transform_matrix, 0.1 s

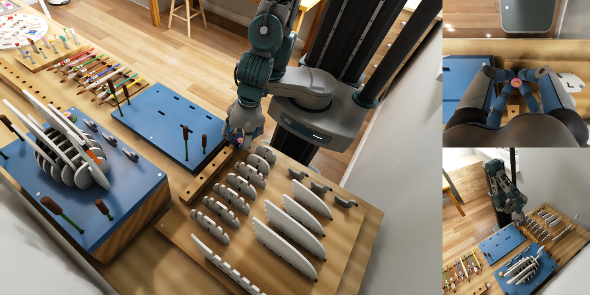R 348 -94 891, 0 0 -100, 71 70 0, 18, tips 0 -18 157, 19 0 157, 0 19 157, -18 0 157. Base. Camera 802 110 1491, -52 -31 -80, -59 81 7
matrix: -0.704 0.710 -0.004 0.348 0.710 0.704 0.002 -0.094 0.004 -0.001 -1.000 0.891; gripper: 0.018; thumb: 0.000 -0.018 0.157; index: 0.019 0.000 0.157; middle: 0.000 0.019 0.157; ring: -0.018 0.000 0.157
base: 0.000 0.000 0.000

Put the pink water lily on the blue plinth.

matrix: -0.704 0.710 -0.003 0.348 0.710 0.704 0.003 -0.093 0.004 0.000 -1.000 0.899; gripper: 0.003; thumb: 0.000 -0.008 0.152; index: 0.003 0.000 0.149; middle: 0.000 0.005 0.150; ring: -0.003 0.000 0.150
